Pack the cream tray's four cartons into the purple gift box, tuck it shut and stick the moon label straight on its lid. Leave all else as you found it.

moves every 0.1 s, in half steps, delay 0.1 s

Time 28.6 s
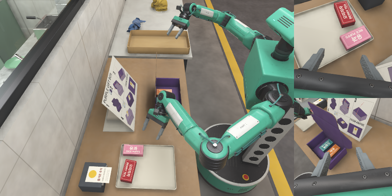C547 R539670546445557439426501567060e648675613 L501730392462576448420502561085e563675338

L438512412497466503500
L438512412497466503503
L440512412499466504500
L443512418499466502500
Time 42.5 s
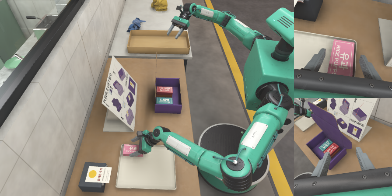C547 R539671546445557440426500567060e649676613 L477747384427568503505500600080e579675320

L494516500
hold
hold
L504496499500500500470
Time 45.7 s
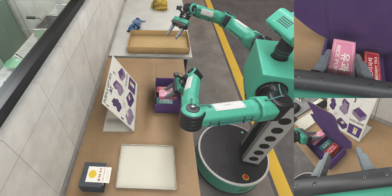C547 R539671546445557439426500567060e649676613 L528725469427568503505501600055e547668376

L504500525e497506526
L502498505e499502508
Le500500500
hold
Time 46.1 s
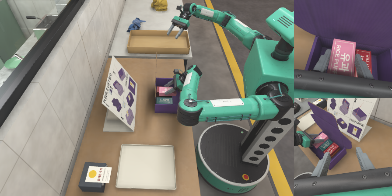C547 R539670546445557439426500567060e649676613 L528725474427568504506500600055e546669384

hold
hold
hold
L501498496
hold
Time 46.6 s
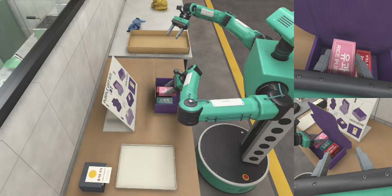C547 R539671546445557440426500567060e649675613 L528725474427568504506500600055e546669384

L501498496
hold
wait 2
L496514499
L492532499
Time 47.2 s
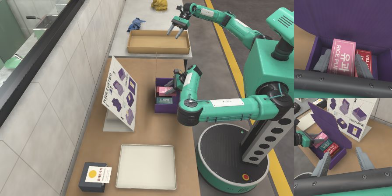C547 R539671546445557439426500567060e649675613 L528725474427568504506500600055e546669383

L488552498
L486560497
L488558498500500500500
L490550498e500526511
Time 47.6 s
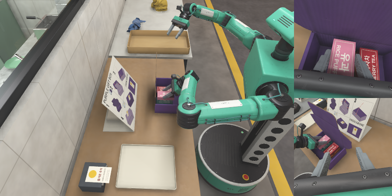C547 R539671546445557440426500567060e649675613 L525736474427568504506500600055e546674384

L494536500
L496526499500500500511
L501512498
hold
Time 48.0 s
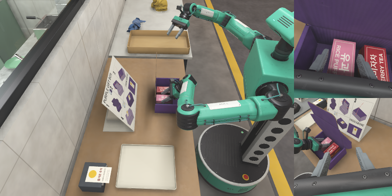C547 R539671546445557439426500567060e649676613 L524744475427568504505500600066e546679385

hold
L503494497
L508474496
L512448496
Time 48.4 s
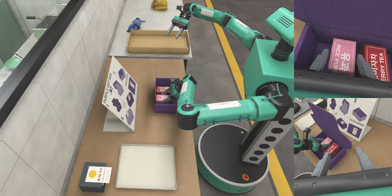C547 R539671546445557439426500567060e649676613 L524743474427568504505500600066e546679385

L517420489500504500500e500456483
L518406479500508500500e505444463
L513408464500520500500e514438433
L507420451499532497500
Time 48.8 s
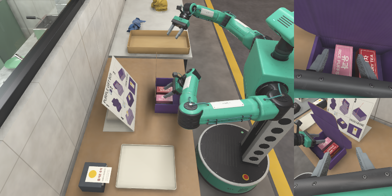C547 R539671546445557439426500567060e649676613 L527727472427568507510500600066e546671381

L502426443497538497500
L499428438497538497500
L499428438498538499500
L500428436498538499500e564470383
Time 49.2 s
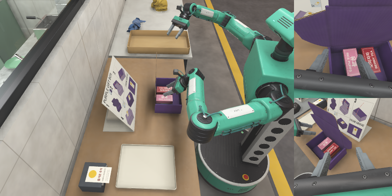C547 R539671546445557439426500567060e649676613 L527712460433570524536502593066e553661358

L502428437499538497500e571474387
L502428437499538497500e575480399
L500432441499540497500
L498432448498540499500
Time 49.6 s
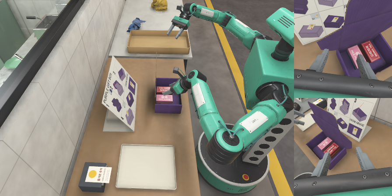C547 R539671546445557440426500567060e649676613 L527697447443571540560503580066e567655335

L493436461498538499500
L487440478496538499500
L478448496497540497500
R499500502 L472454513498540499497
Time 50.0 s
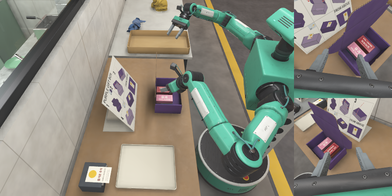C547 R539671546445557440426500567060e649676613 L525685440457573553580503560066e578655323

R493498512503494499500 L465462532498538499500
R485494524506488496500 L460466545496538499500
R472490543510482495500 L455470560496538499500e443482569
R461490554513476492497 L449474569498538499496
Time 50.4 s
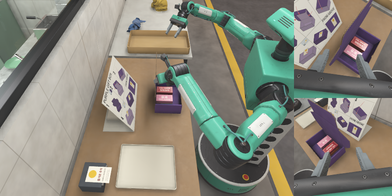C547 R537670549449560438422499563060e646676612 L517677448475575561594503535063e572654330

R459488562513472492500 L448474573498538499500
R459488562513470492500 L451476571498540499500
R459488562515470493500 L451474571498540499500
R459486562515472493500 L451474571498538499496
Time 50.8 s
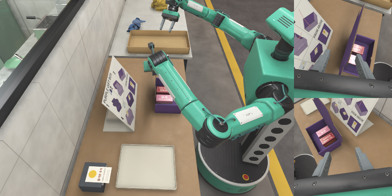C547 R527668563466568435411499546057e632672607 L506672463494576565600502507059e560652348

R459486562515474493500 L451474570498536499500
R464488557515476493500 L453478564498534499500
R474490544513480494500 L464482551497528501500
R484490526508486496500 L478486532497518501500
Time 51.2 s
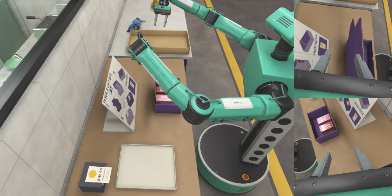C547 R519666575482576437404500528057e615663595 L496667478512577562598500481055e550651373

R494494511 L491490514499508502500
R502496501
hold
hold
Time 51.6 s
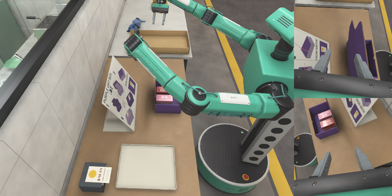C547 R517665578485577438403500524057e609658590 L494666481516578561597500475055e548650383

R501498498502500501500 L501500498500500500500
hold
B497501505
B488504519
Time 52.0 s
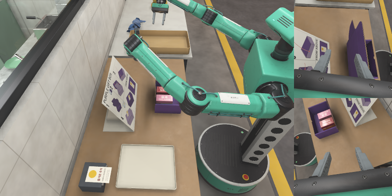C547 R517665578485578439403500524057e609658589 L493666481516578561597500475055e548650383

B476507537
B466509551
B463510557
B466510552
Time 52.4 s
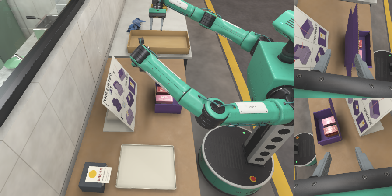C547 R513665553492578437401500512057e605658579 L501666454509578562599500486055e563650366

B475507538
B488503519
hold
hold
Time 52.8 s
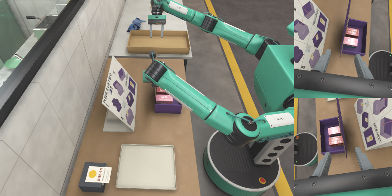C547 R513665533498578437400500503057e600658563 L510666433503577563600500495055e583650350

hold
hold
R510492495
L505496498
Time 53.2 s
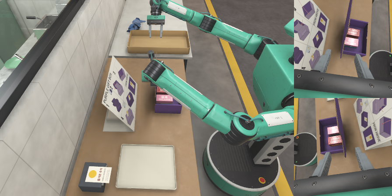C547 R512665534498578437400500503057e600658564 L509666434503578563600500495055e583650350

hold
hold
hold
hold
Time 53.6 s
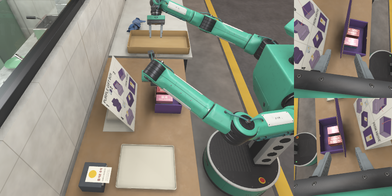C547 R512666534498578437400500503057e600658564 L509666434503578563600500495055e583650350

R505500498 L503500497
R503508499e493510491 L503508499e497514509
R503522499e493522489 L503522499e497526509
R503534497e493534489 L503536499e497538509
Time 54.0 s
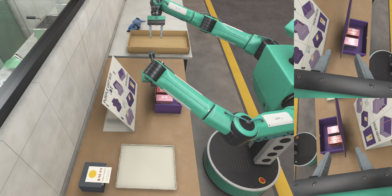C547 R512667534498578437400500503057e600659564 L509668434503578563600500495055e583651349

R503544499e495544492 L503544499e497548508
R503552499e496550494 L503550499e496554505
R503552497e496550494 L503552499e496552505
R503544497e495544492 L503546499e498548506
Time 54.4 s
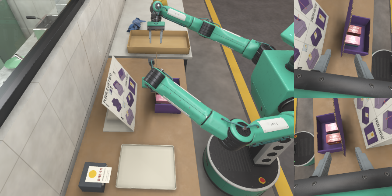C547 R512677534498578437400500503057e600668564 L509678434503578563600500495055e582660349

R503540497e493542491 L503542497e497546508
R505540498e495542492 L503540497e497546508
R505544498e495546492 L503544499e497548508
R503544499e493546491 L503544499e497548508
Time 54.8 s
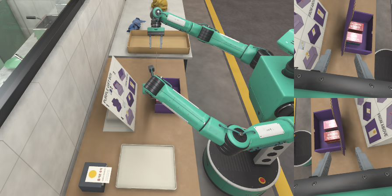C547 R512687534498578437400500503057e600677565 L509687434503578563600500495055e583669349

R503542499e493542491 L503542499e497546508
R503542497e495542492 L503542499e497546508
R503542499e495544492 L503542499e497548508
R503540499e493542491 L503540499e497546508
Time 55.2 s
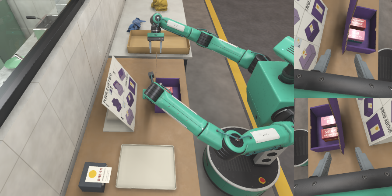C547 R512696534498578437400500503057e601687565 L509697434503578563600500495055e583678349

R503538499e493540491 L503538499e497544508
R503536497e495538492 L503538497e497544508
R503530497e493534489 L503532499e497540509
R503520499e492526487 L503522499e498532512
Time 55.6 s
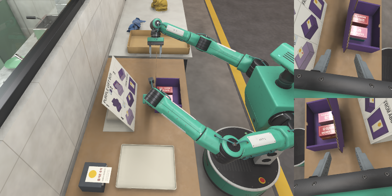C547 R512704534498578437400500503057e600696564 L509705434503578563600500495055e582687349

R503508499
hold
hold
hold
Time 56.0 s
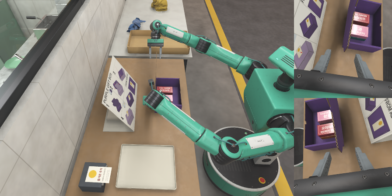C547 R512706534498578437400500503057e600699564 L509707434503578563600500495055e583691350

hold
R508518484500502500486 L505512508500500500492
R513536471500504500475 L510524519501500498482
R512548462 L511536529
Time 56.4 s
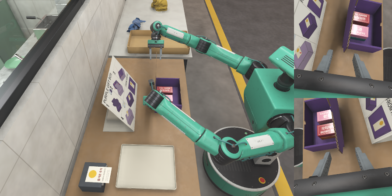C547 R513709532497578437400500504047e601700565 L510709435503578563600500495038e582691350

R508546460500502500490 L509542533499498497493
R504542461 L509542533
R502534471 L508538531500500500495
R502518482 L506530525
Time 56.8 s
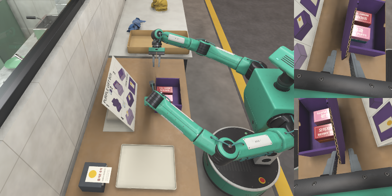C547 R514718524497578437400500506026e603708569 L511717442504578562600498496025e581695351

L504524518
L503512510
hold
hold
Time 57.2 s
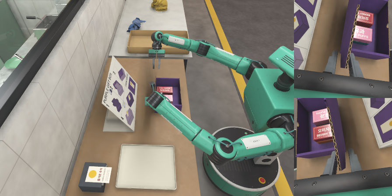C547 R514720523496578437400500506026e603709569 L512722446504578562600499496025e580698353

R503498499500500500474 L501498498500500500474
hold
hold
hold
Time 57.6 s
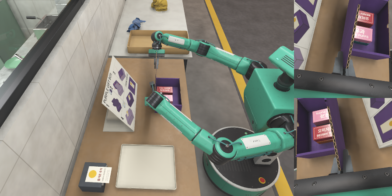C547 R514720523496578437400500506003e603709569 L511722446504578562600499496002e580698353

L503498499500498500500
R505498498500506500500 L505498498501492498500
R508498496500514500500 L509498499501486498500
R511498498502524501500 L513498500502476501500
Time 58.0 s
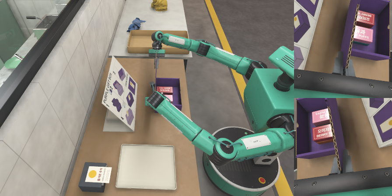C547 R514720523495578437400500509002e603710570 L512722446502578562600499499002e580697352

R514498497500532500500 L515498501500470500500
R515498495500536500500 L516496502501466498500
R515498495500536500500 L516496502501464498500
R515498493500536500500 L516496502500462500500
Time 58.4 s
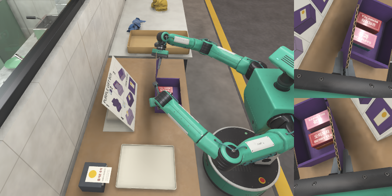C547 R516720523481578440405500531002e610712577 L514722446488578561598499521002e583695345

R515498493502538501500 L516496504500462500500e514468486
R513498492502538501500 L515496505500462500500e513462492
R513498492500538500500 L515496505501462498500e511464498
R512498490502536501500 L514496507501462498500e511462504
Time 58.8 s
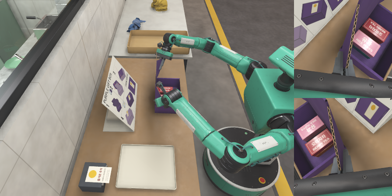C547 R519720521465578447417500556002e617712584 L517722447471578555588500547002e587688341

R512498490502536501500 L512496507500464500500
R510498489502536501500 L512496509500464500500
R511498487500536500500 L512496509500462500500
R509498486500538500500 L511496510501462498500
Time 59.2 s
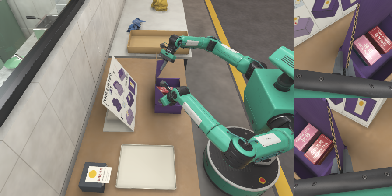C547 R521720520452578459435500576002e622711587 L519722448457578545572500569002e589680342

R509498486502538501500 L511496510501464498500
R509498486502536501500 L510496512500464500500
R507498486502536501500e490486492 L510496512500464500500
R507498486502536501500e487480489 L510496512500464500500
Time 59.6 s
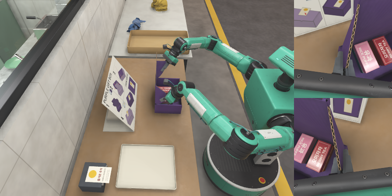C547 R523720517443578473458500591002e622709587 L521722451446578532551500586002e590672348

R506498483502536501500e482482485 L509496512501464498500
R506498483502536501500 L508498513502464501500
R506498483501534504500 L508498513501464503500
R506500483499534508500 L510500514502464507500
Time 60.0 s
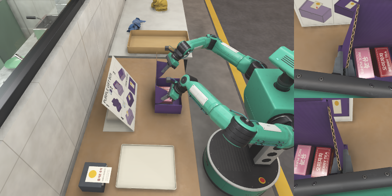C547 R524720515437577490484500599002e620706585 L522722453439577516526501597002e591665357

R509502482500532513500 L512500513503466510500e500478553
R510506484500530517500 L513504511505470517500
R514508486500524523500 L516508510504476523500
R514512490500516530500 L517512506504484529500
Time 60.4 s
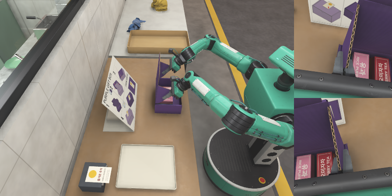C547 R525721512429571505508501600002e617705583 L524723455429570501502500600002e591660367

R515514493500508534500 L518514502503492533500
R517518493502502537500 L519516501502498535500
R517520495503500537500 L517518500502500535500
R514520497504498536500 L515518499502500535500e492510529
